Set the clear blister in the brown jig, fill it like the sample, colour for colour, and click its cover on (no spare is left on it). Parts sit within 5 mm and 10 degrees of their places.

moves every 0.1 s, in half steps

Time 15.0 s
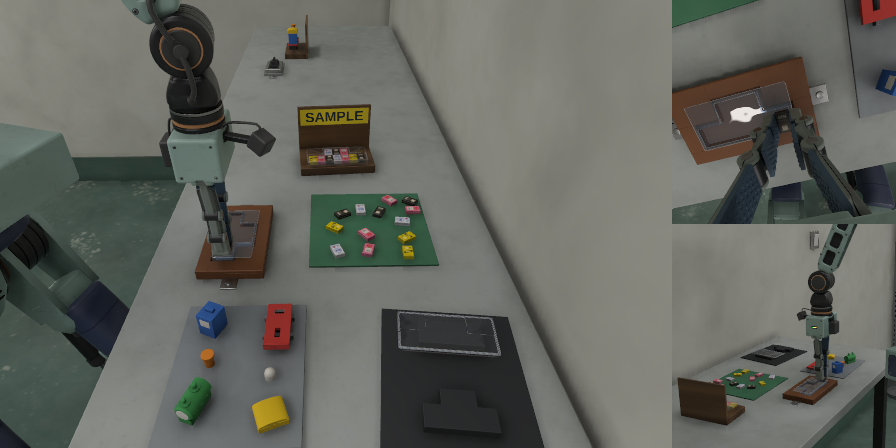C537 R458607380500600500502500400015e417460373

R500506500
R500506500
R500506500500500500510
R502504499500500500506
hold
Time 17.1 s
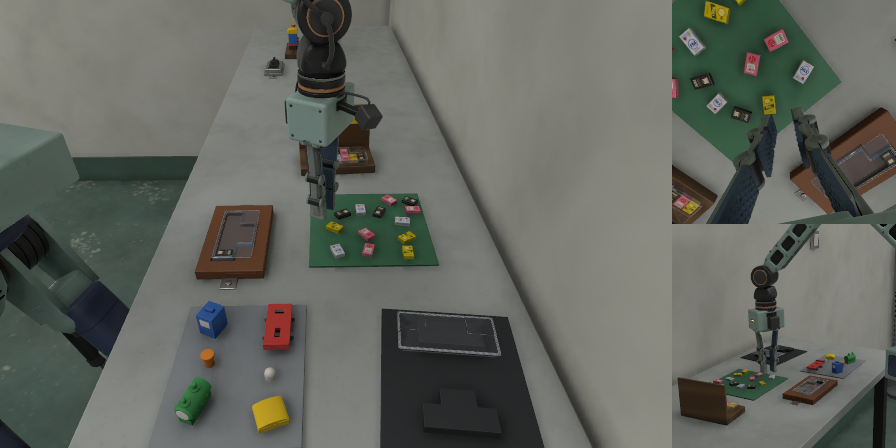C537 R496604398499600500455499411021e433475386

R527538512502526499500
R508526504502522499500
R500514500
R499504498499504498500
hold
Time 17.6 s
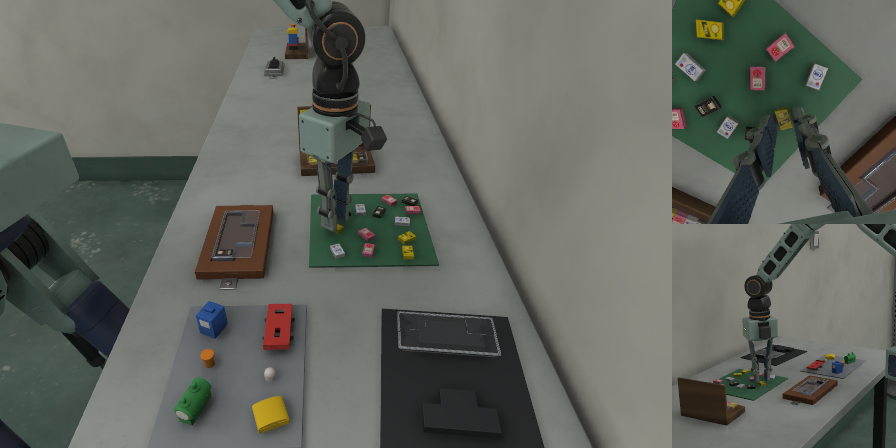C537 R500610400500600500441500419021e437480389

hold
R498506501500498500500
R498512501
R500512500
R499508498
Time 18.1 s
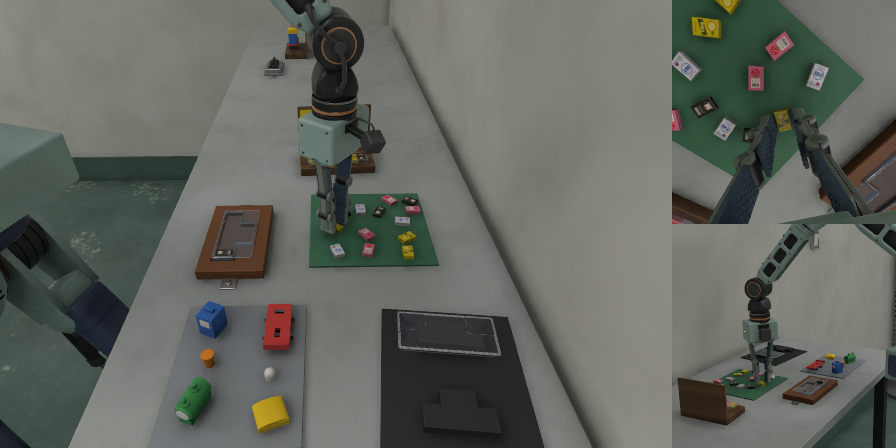C537 R500612400500600500442500419021e438480389

R500504500
hold
hold
R500500500500500500491
hold
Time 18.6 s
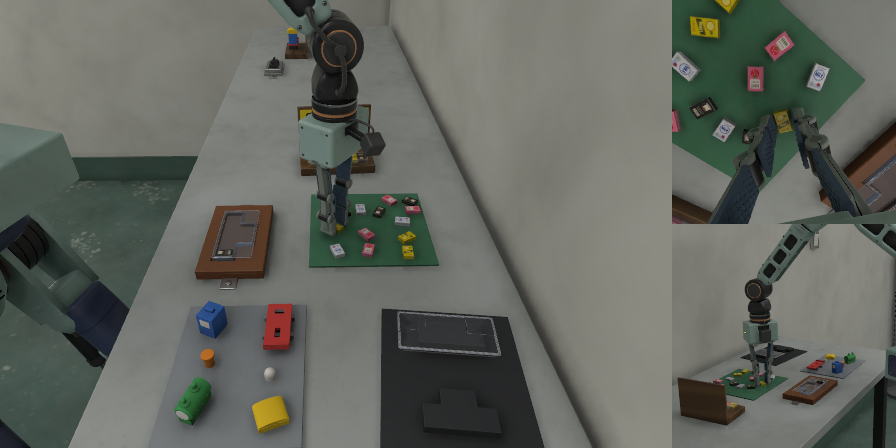C537 R500613400500600500442500419019e438481389

hold
hold
R500496500
R500482500
R495466497500498500500
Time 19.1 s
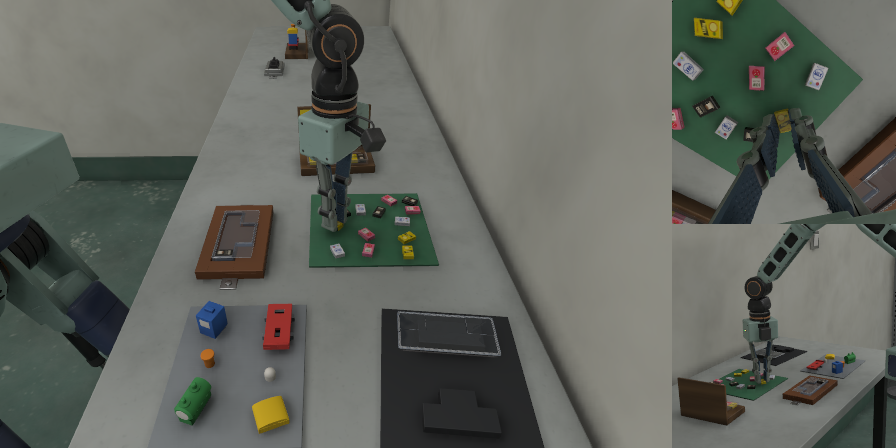C537 R500610400500600500442500418015e437480389

R474454490500488500500
R452452482500478500500
R430464474500472500500
R417482469501470502500
R411496466500470503500
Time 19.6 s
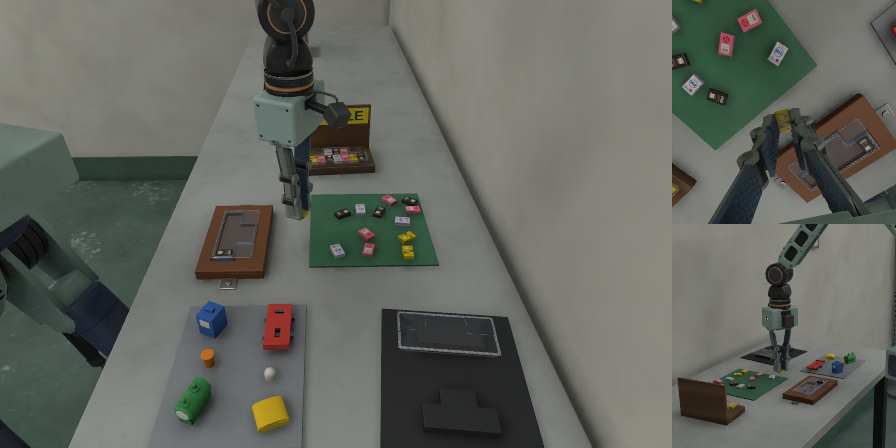C537 R483601394501600501462501408015e426467383

R410500464498470501500
R410502464498470501500
R413504468500470503500
R423514472500470503500
R441522478498472501500
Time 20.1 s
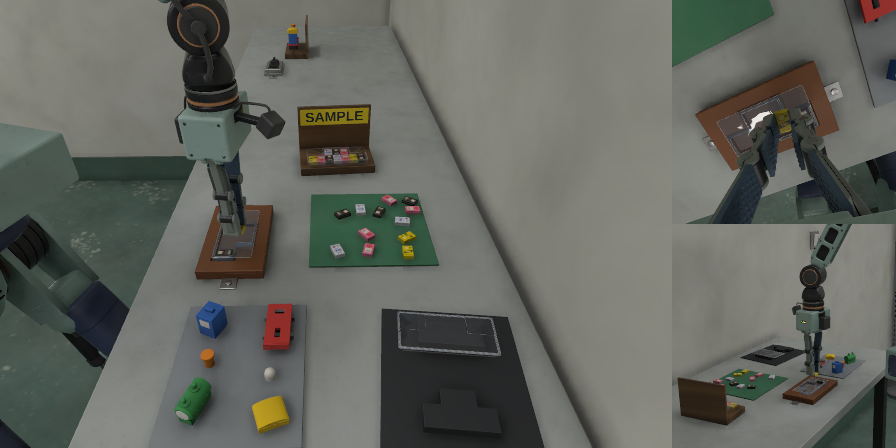C537 R460603385500600500489500401015e415459376

R467524488500474500500
R489522496500478500500
hold
hold
R500500500500500500500
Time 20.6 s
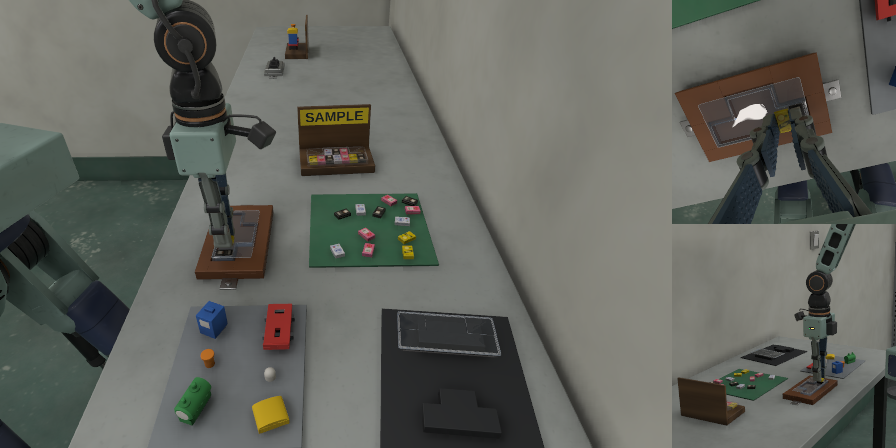C537 R458607384500600500502500400015e416460375

hold
hold
R500502500
R500506500
R500508500
R500508500500498500500
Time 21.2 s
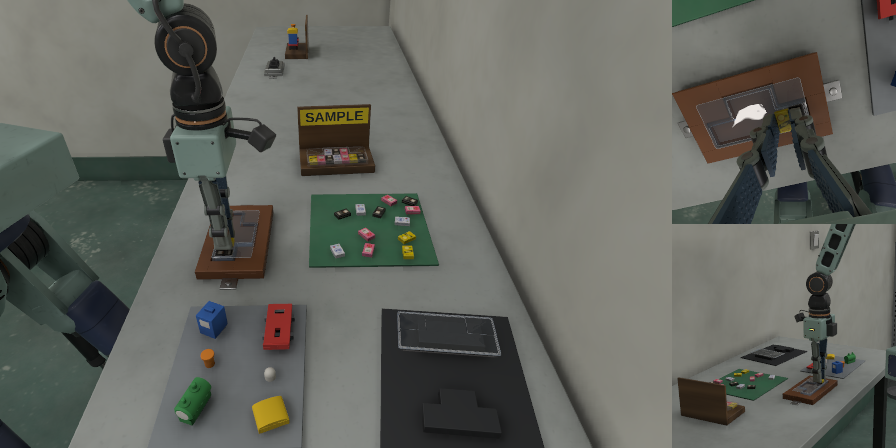C537 R457608384500600500502500400015e417460375

R500506500
R502506499500500500510
R502504499500500500506
hold
hold
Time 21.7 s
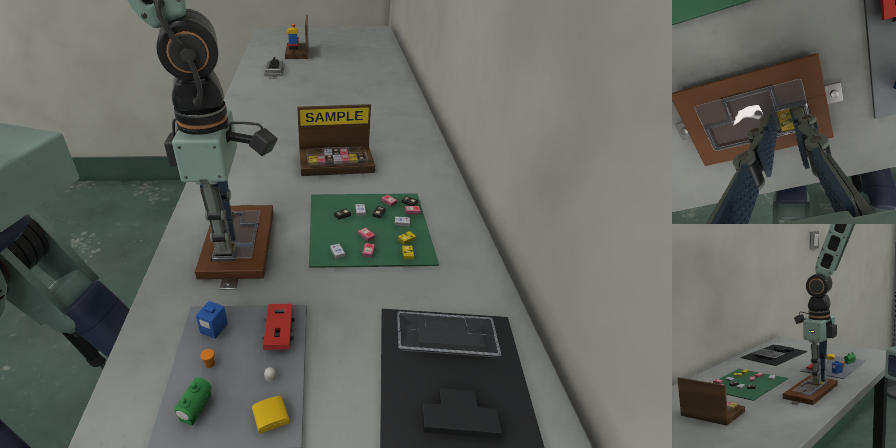C537 R458609384500600500503500400021e418461375

hold
hold
R500484500
R507466502500502500500
R533462507500512500500
R558472512500524500500
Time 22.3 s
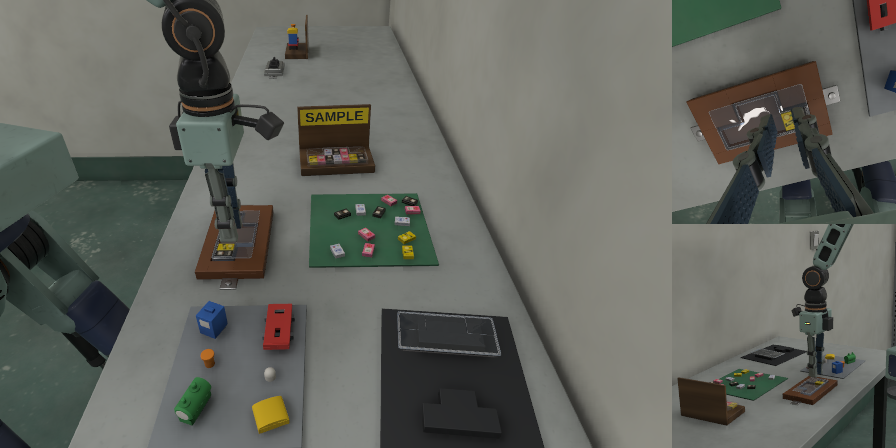C537 R462603385500600500496500400021e415459375

R574484515500530500500
R575492517500532500500
R577498516500534500500
R578500517500536500500
R577500516500534500500e537532527
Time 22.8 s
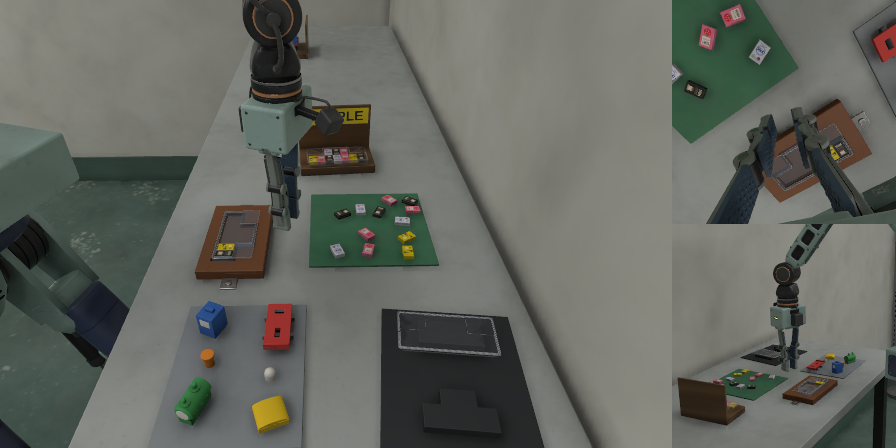C537 R483601389499600500465500406021e424465379

R575500517502534499500
R577500516500534497500
R578502514499534498500
R577504516500534500500
R573510518502534499500
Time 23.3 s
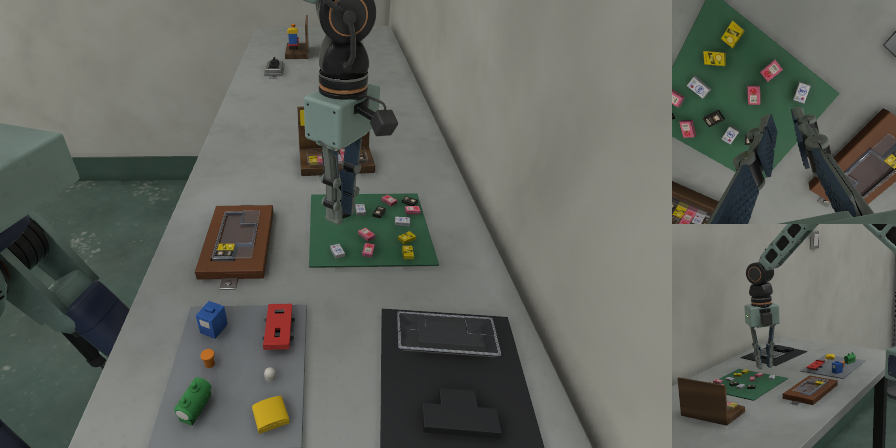C537 R504602393499600500437499422021e435476386

R564526513500534497500
R549538510500532497500
R527538504502528499500
R508528501502522499500
R500514500500512497500
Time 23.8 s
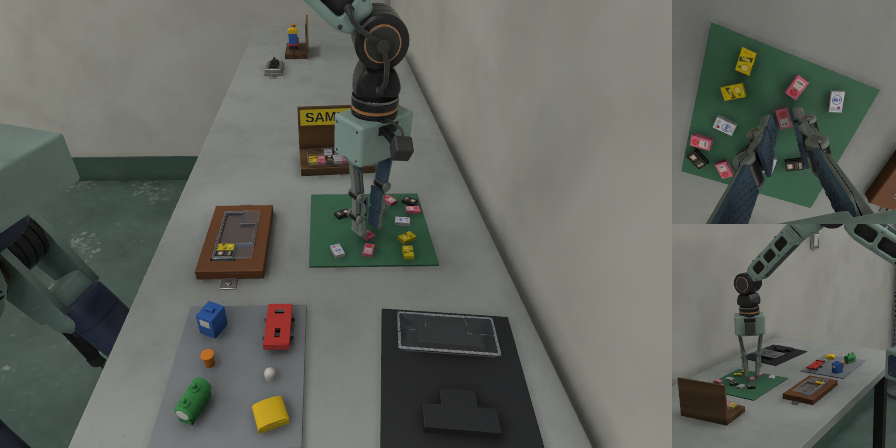C537 R513610395499600501420500441021e443487389

R498504501499504498500
hold
hold
R500506500
R500512500
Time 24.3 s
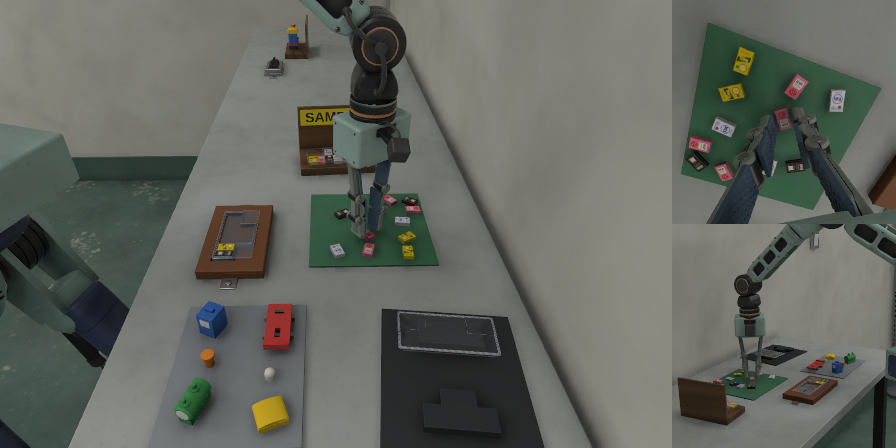C537 R513611395500600500419500441021e443487390

R501512502
R502508499
R500504500
hold
R500500500500500500491
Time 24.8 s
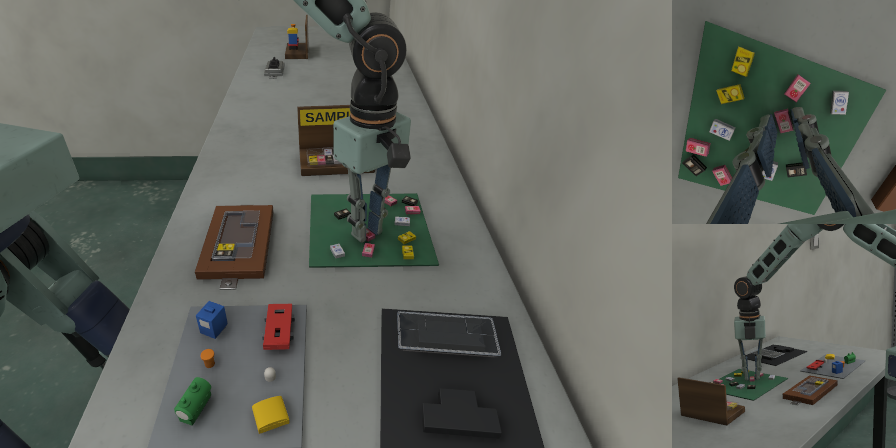C537 R513613395500600500419500441021e444488390

R500500500
hold
hold
R500498500
R500482500
R496466498500498500500
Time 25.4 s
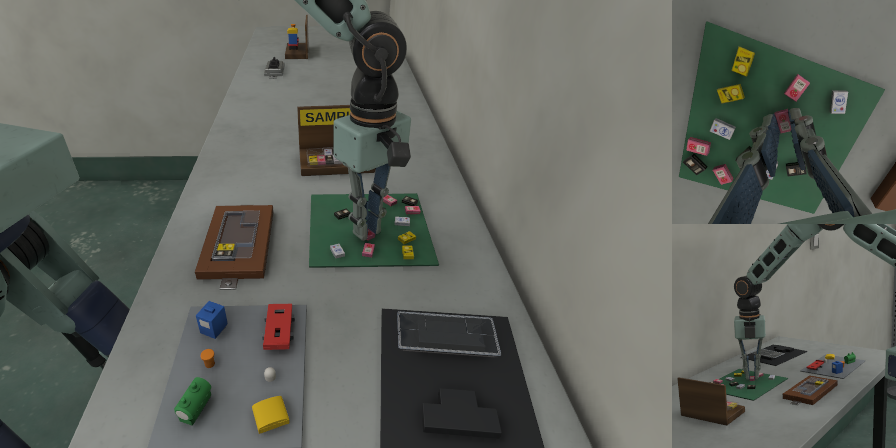C537 R513611395500600500419500441015e443488390

R476454496500488500500
R457452494500478500500
R437464492500470500500
R426482490500466500500
R422494488498466501500
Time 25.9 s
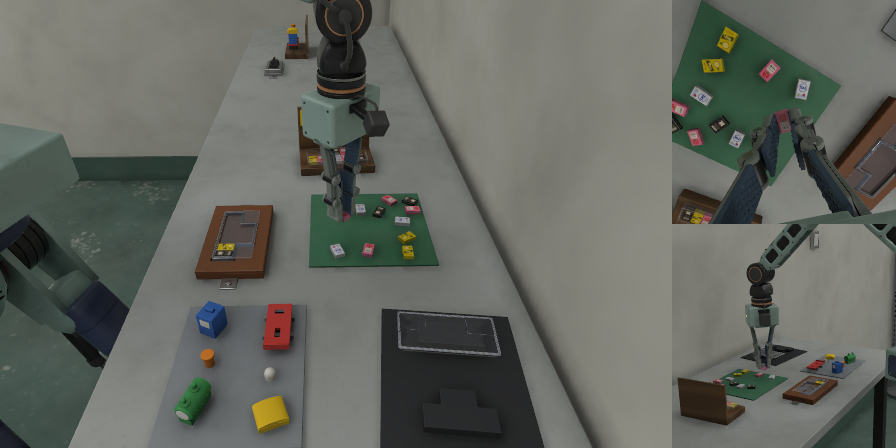C537 R500601394501600500433501425015e433474386

R422498488498466501500
R423500490500466503500
R422500488500466503500
R422500488501466502500
R422502488500466500500
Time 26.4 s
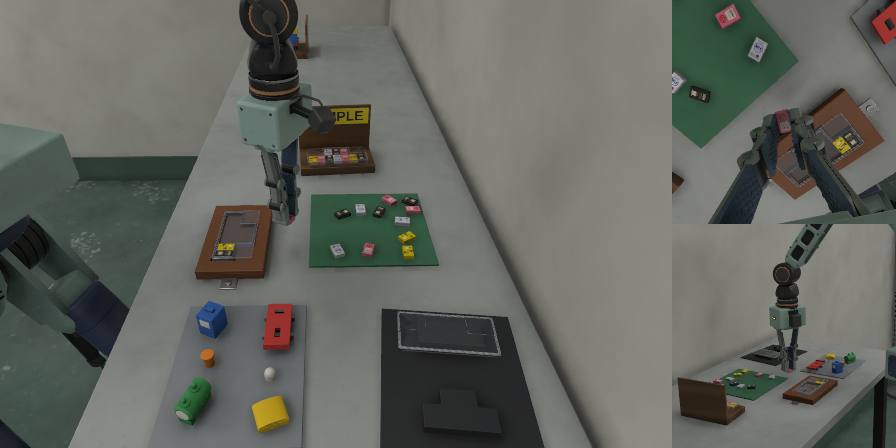C537 R479601391500600500461500408015e422464381

R423502490498466501500
R424504489498466501500
R430514489501466502500
R438522490501468502500
R465524495498472501500
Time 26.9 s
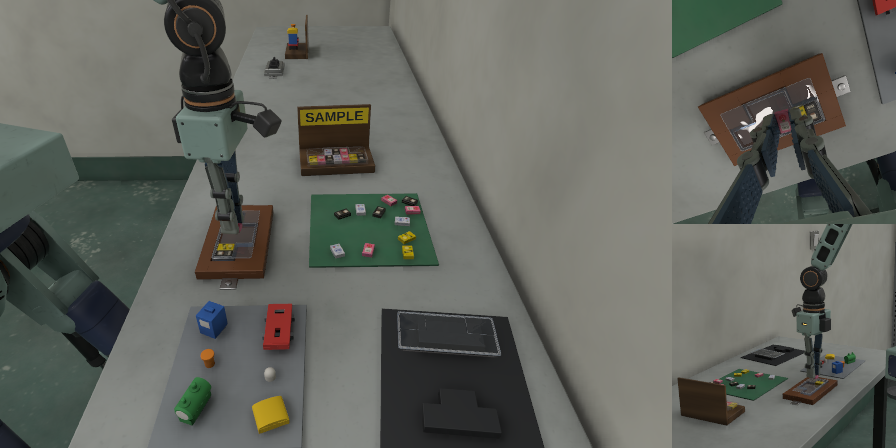C537 R459604388501600501492501400015e414459377

R489522499498478501500
R498514501
R501504502500496500500
R500500500
hold
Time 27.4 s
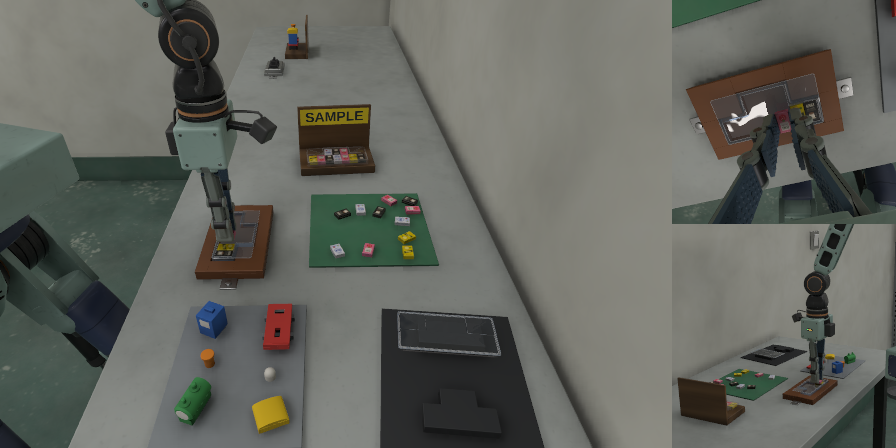C537 R457607388500600500503500400015e416460377

hold
R500504500
R502510499501502502500
R502510499
R500508500500500500506
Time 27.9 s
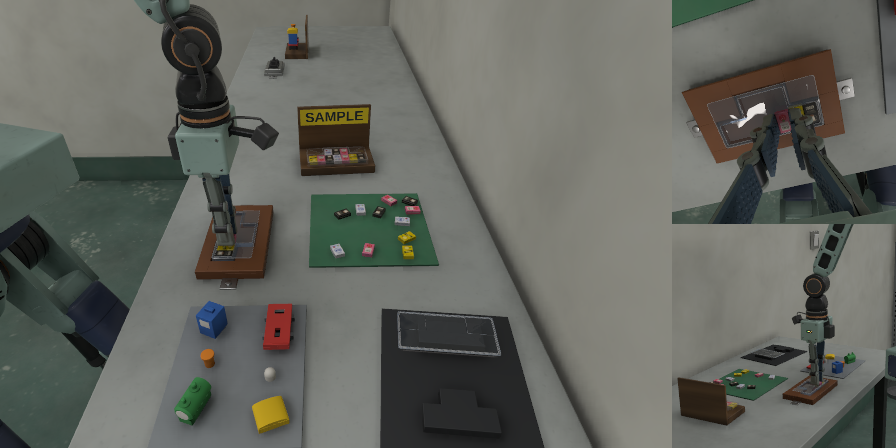C537 R458609388500600501502501400015e418461377

hold
hold
hold
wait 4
R503484500
R510466502
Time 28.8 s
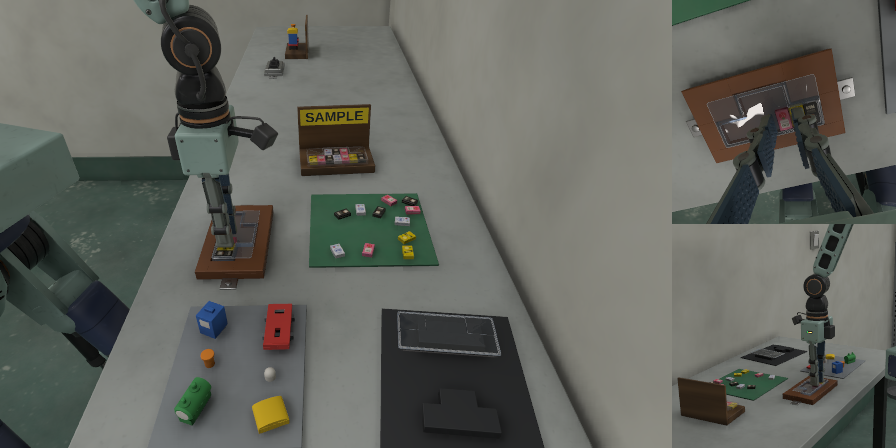C537 R458608388500600500502500400021e417461377

R536462507500502500500
R565470514500504500500
R590484523500504500500
R600494525500504500500
R604498524500504500500
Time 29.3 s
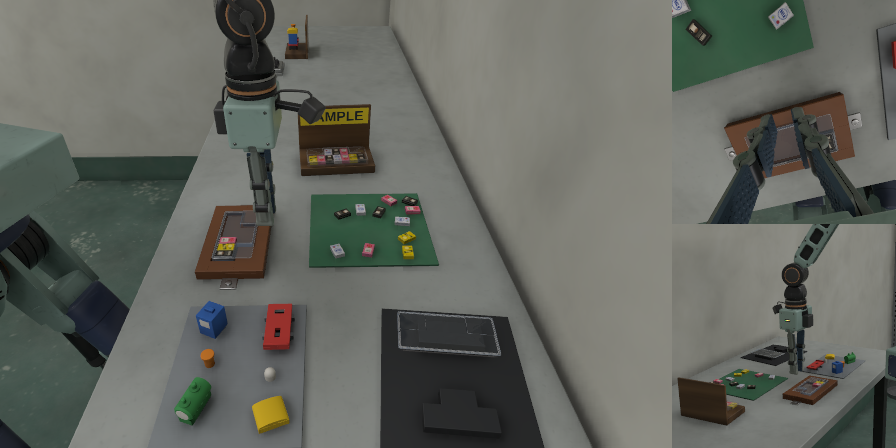C537 R476601392500600500499500400021e422464378

R604500524500504500500
R605500526499504498500
R605500526500506497500
R605500526
R604502524502504499500
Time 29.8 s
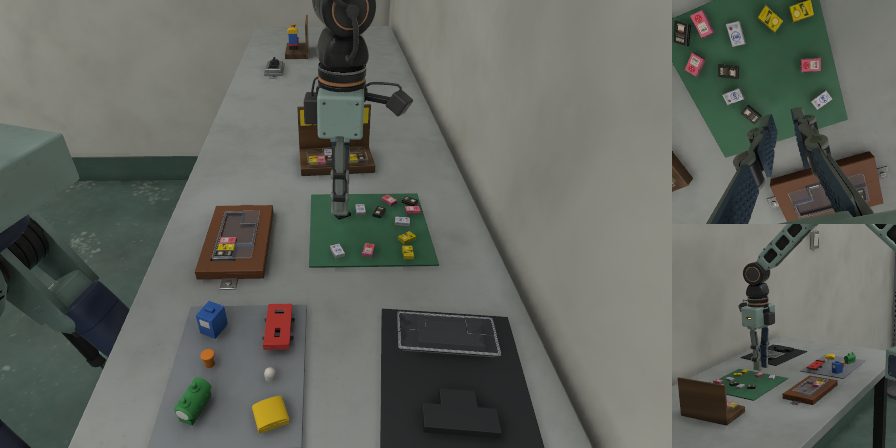C537 R505601399499600500495500400021e437478382

R602504526502504499500
R601510524500504497500
R583526521500504497500
R555538515500504497500
R529536507500504497500
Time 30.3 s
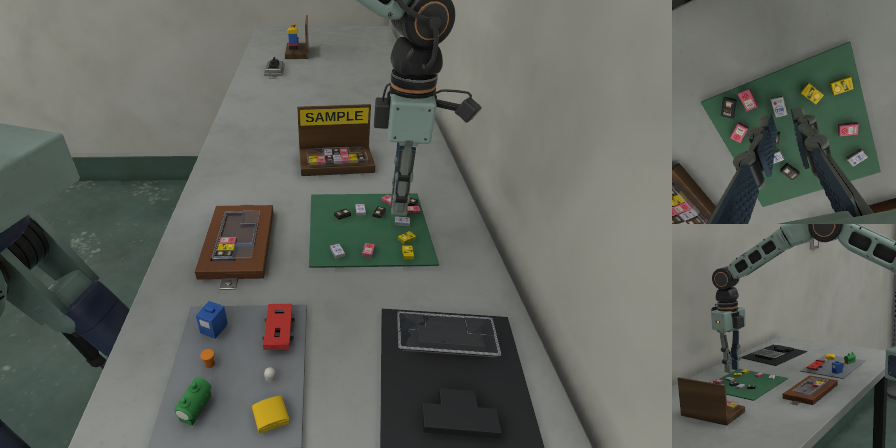C537 R527607404499600500491500400021e451499386

R510526502500504497500
R501514502
hold
hold
hold
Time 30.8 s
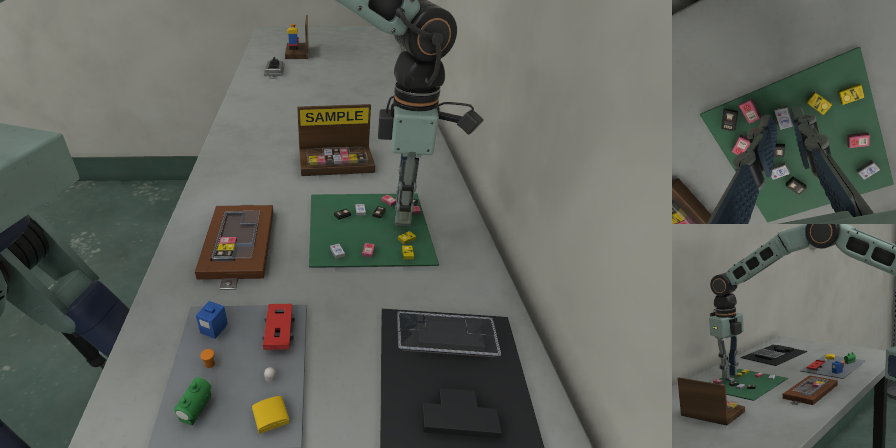C537 R529610404500600500489500401021e452501387

R500506500
R500512500
R500512500500502500500
R500508500
R500504500
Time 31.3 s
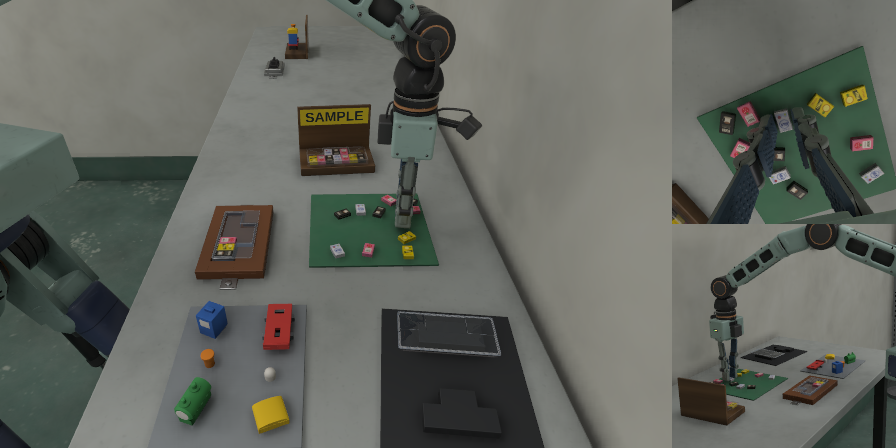C537 R529612404500600500488500401021e453502387

hold
R500500500500500500491
hold
hold
hold
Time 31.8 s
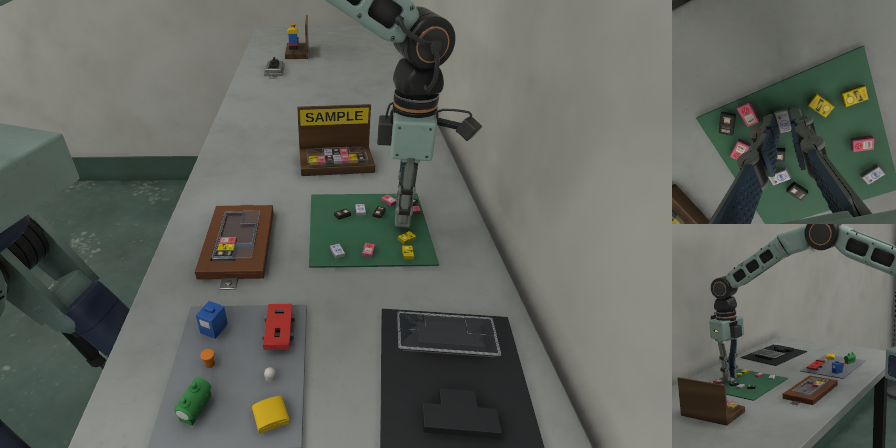C537 R529613404500600500488500401015e453502387

R500496500
R500482500
R496466498
R475454494500498500500
R448450490500496500500
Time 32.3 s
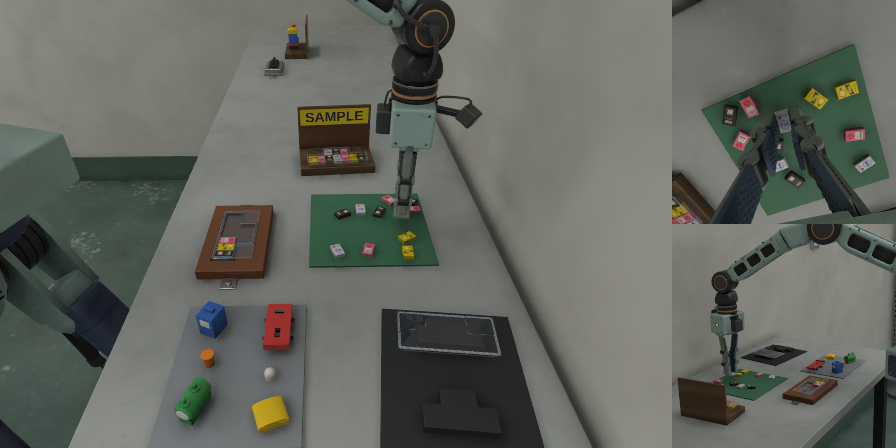C537 R527606404500600500489500401015e450497386

R420462487500494500500
R402482483
R395496481500496503500
R394500480500494503500
R394500480
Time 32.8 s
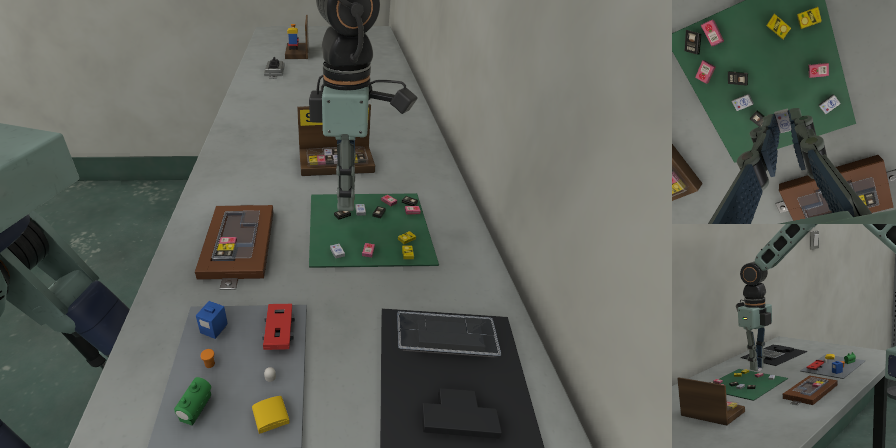C537 R501601400501600500493501400015e435475383

R391500479500496503500
R393500481500496503500
R393502481498496501500
R393502481498496501500
R397504480500494503500
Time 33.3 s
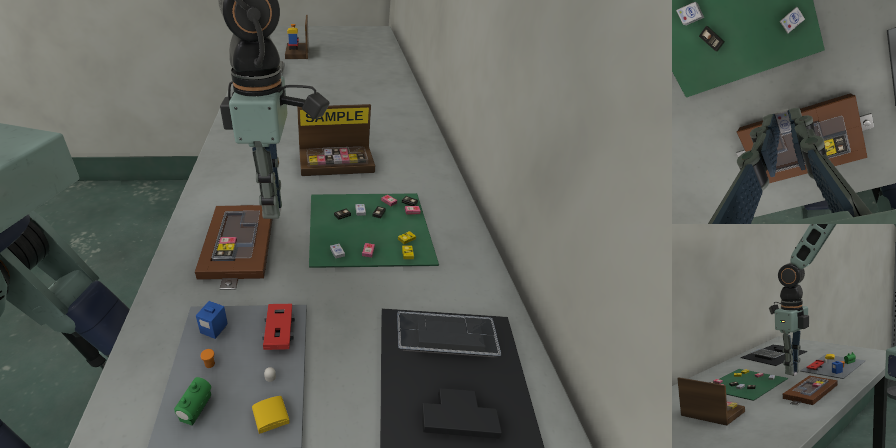C537 R472601395501600500497500400015e419462380

R412514483
R436522487500496503500
R464526493498496501500
R486522498498496501500
R498512501
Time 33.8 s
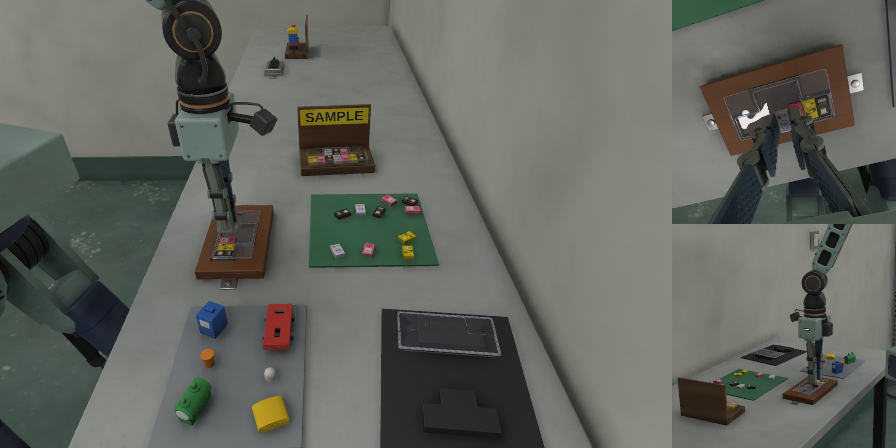C537 R457606392500600500501500400015e415460379

hold
R500500500
hold
hold
R500502500
R500506500
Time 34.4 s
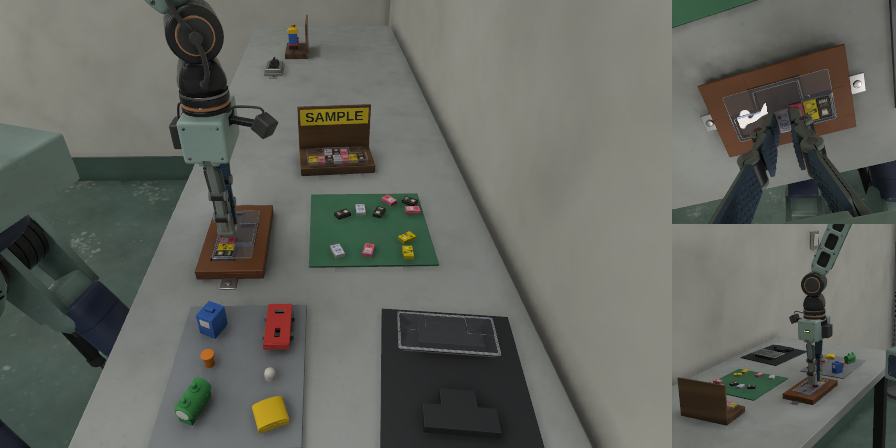C537 R457607392500600500502500400015e416460379

R502508499
R502508499502498499500
R500506500
R498506501500500500510
R500504500500500500506
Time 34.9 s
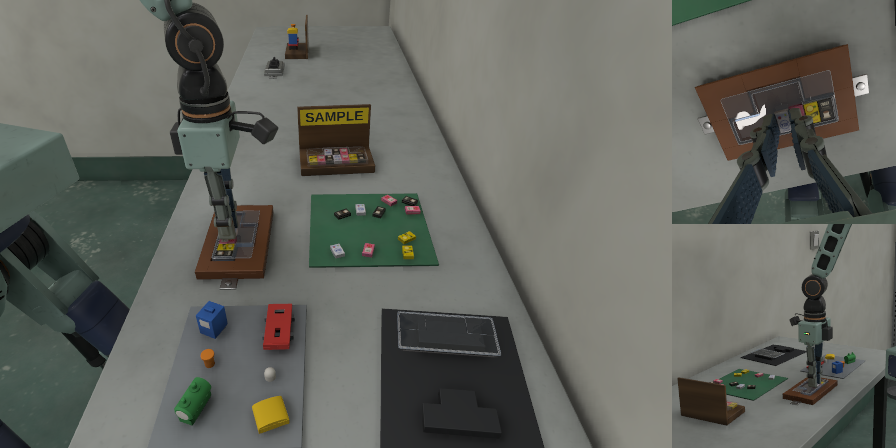C537 R457609392500600500502500400015e418461379

R500502500500500500500
hold
hold
hold
hold
hold
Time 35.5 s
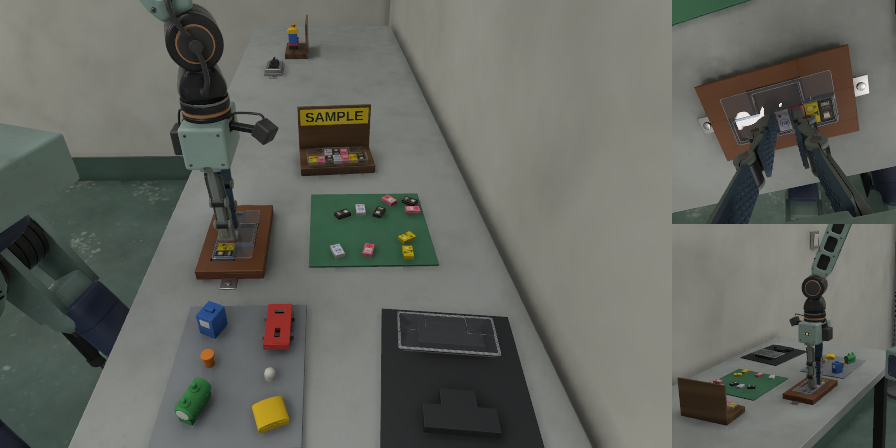C537 R457609392500600500502500400021e418461379

R503484500
R511468504500498500500
R534462514500490500500
R561468525500482500500
R583482533498480501500
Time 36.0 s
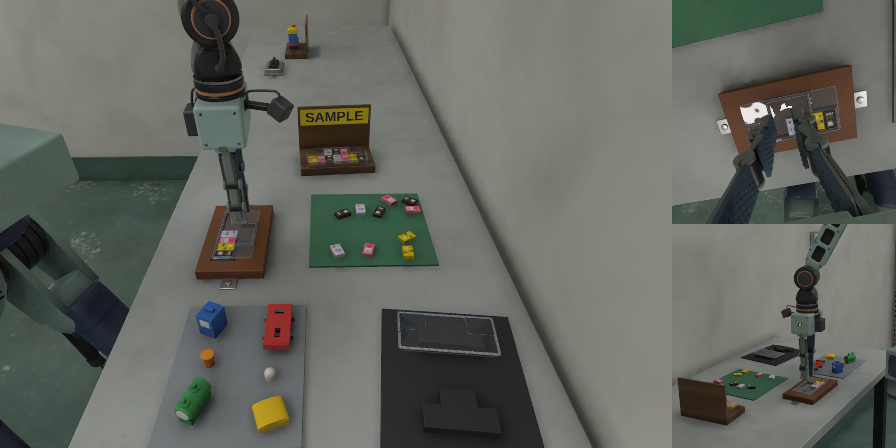C537 R465602395500600500509500400021e416460379

R594494537500480500500
R599500541500478500500
R600500538500478500500
R601504540502478499500
R595510539502478499500
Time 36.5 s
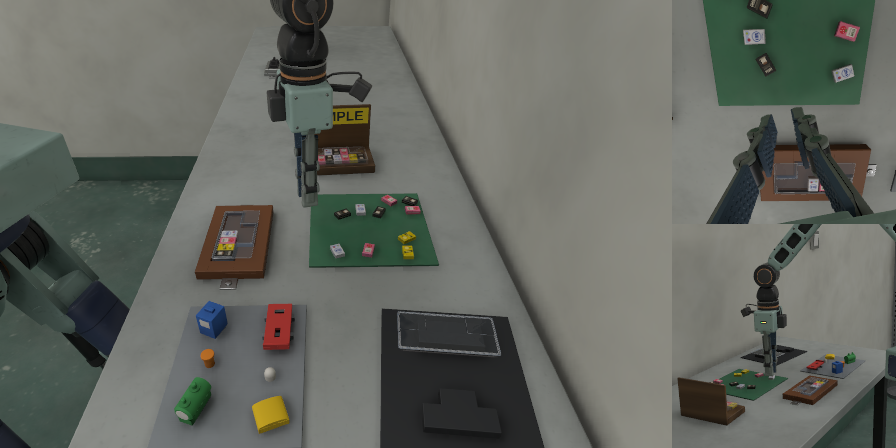C537 R491601405499600500529500404021e432472382

R575526530500478497500
R552538520500478497500
R527538512500478497500
R508528504500482497500
R500514500500488497500
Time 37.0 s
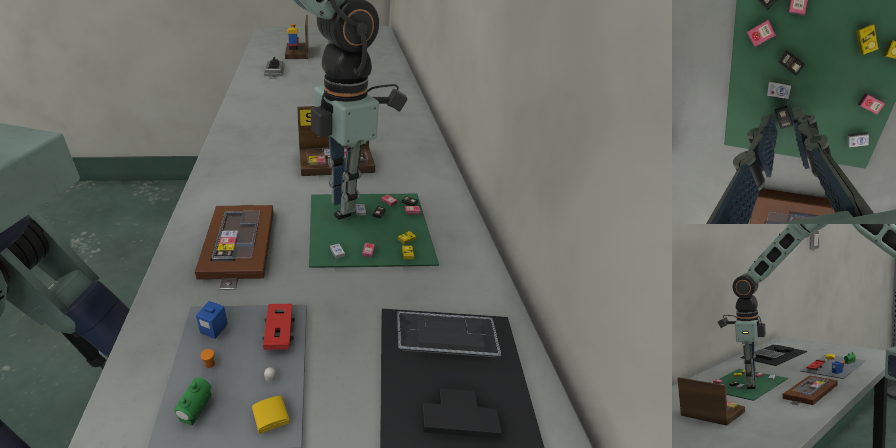C537 R504610410499600500548500412021e442483384

R499504498502496499500
R500500500
hold
hold
R500502500
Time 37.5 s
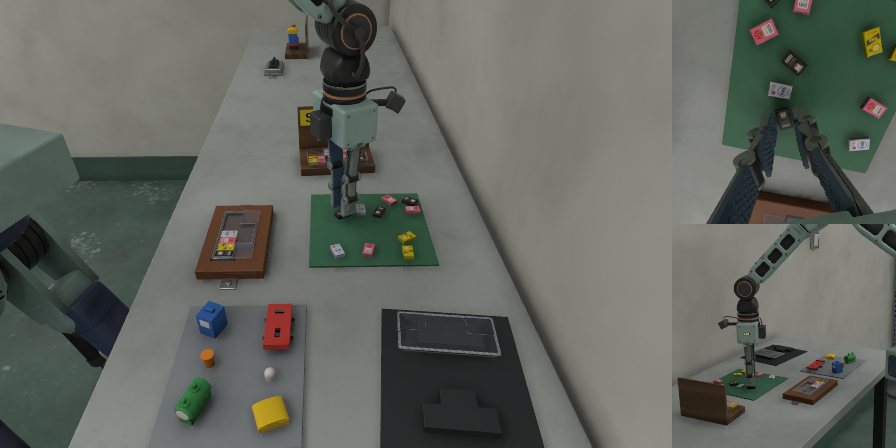C537 R503610410500600500549500413021e442483383

R500506500
R500508500
R500508500
R499508498
R499508498
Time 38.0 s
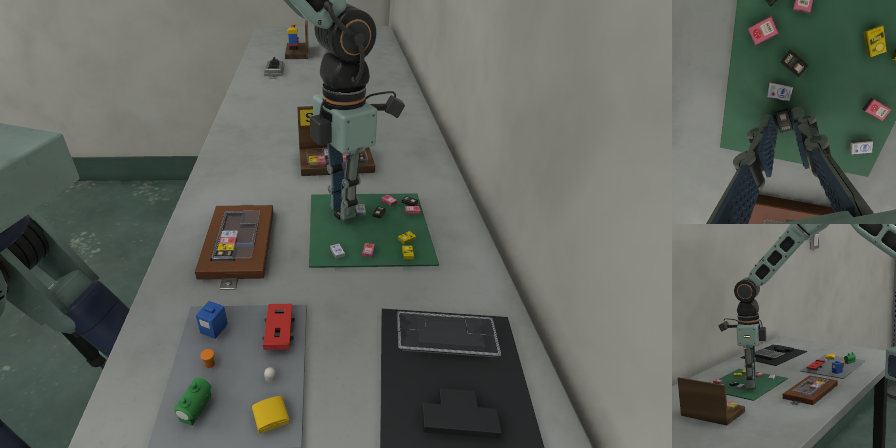C537 R503612410500600500549500413021e442484384

R500506500
hold
hold
R500500500500500500491
hold
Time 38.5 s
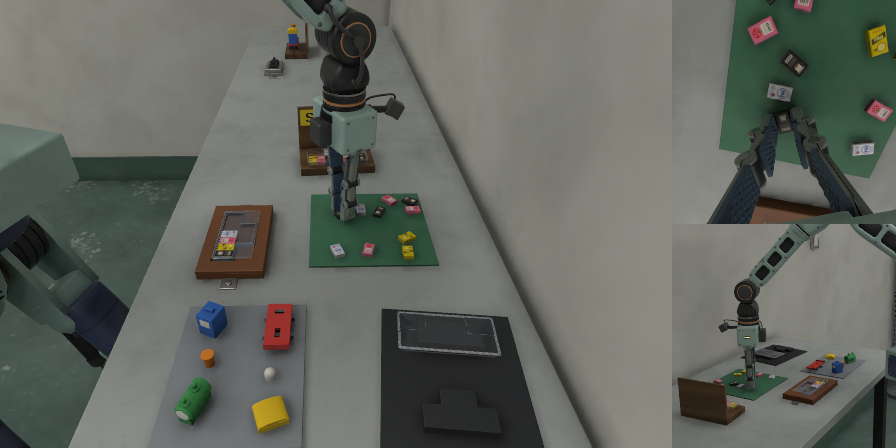C537 R503613410500600500549500413015e443485384

hold
hold
R500496500
R499482498
R494466499
R474452493500508500500
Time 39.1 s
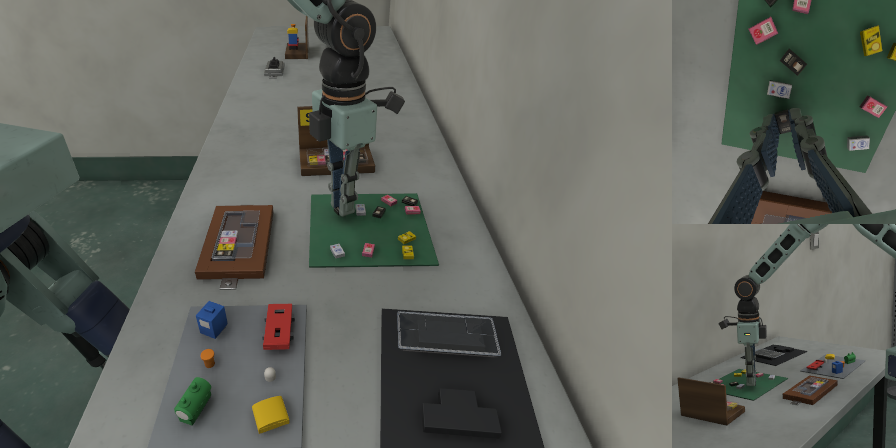C537 R503609410500600500549500413015e441482383

R450450486500518500500
R426464478500522500500
R409482470498522501500
R401494469500522503500
R399500470500522503500
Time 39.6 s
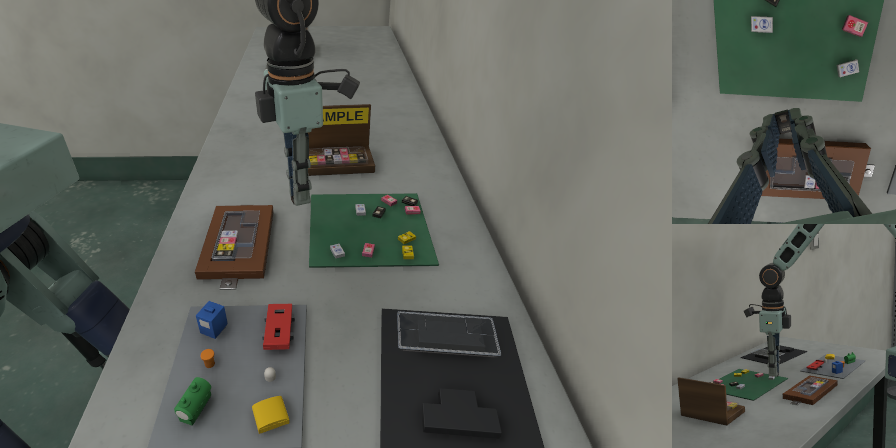C537 R483601404501600500532500405015e426467381

R398504469500522503500
R401504469500522503500
R419512475498522501500
R438522480498522501500
R466526489500522503500
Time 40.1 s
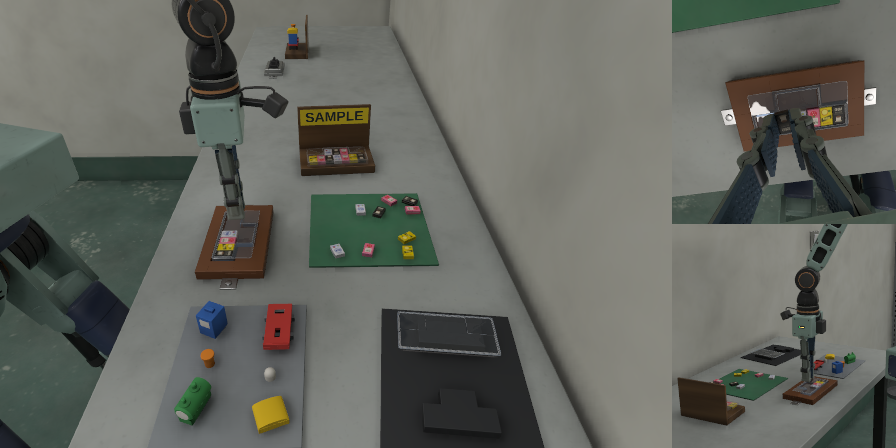C537 R459604397501600500511500401015e415460380

R489522496501520502500
hold
R500504500
hold
hold
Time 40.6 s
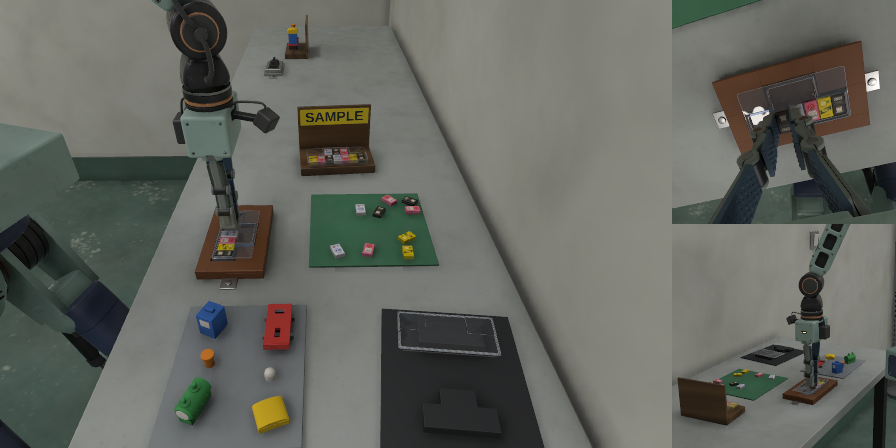C537 R458607396500600500502500400015e416461381

R500506500500502500500
R500510500
R500510500
R500508500500500500510
R500504500500500500506
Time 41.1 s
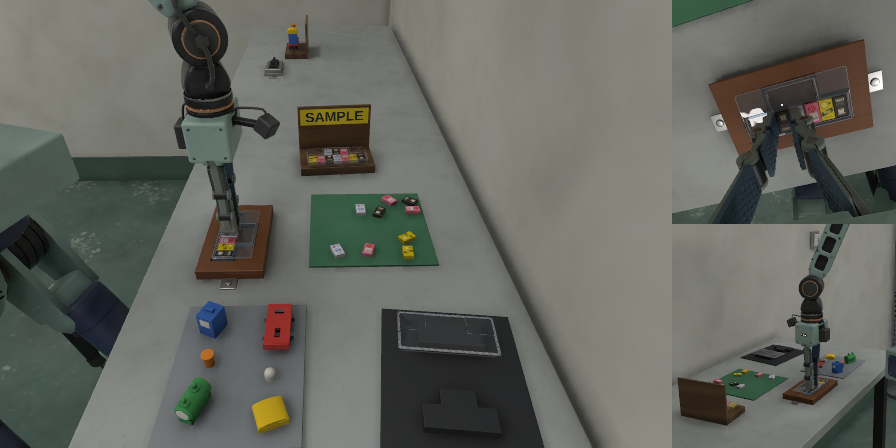C537 R457609396500600500501500400020e418462381

hold
hold
hold
hold
R503484500
R511468504500502500500
